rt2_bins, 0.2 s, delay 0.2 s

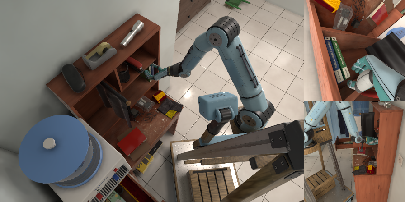R 630 431 343, 71 71 0, -55 55 -63, 33, tips 15 23 125, 21 71 126, 4 71 125, -12 71 121, -28 74 109. Camera -136 462 1357, 46 -2 -89, -8 -100 -2

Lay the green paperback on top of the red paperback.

0 129 129 125 128 128 128 166 128 128 128 128 128 128 128 128 128 128 128 128 128 128 128
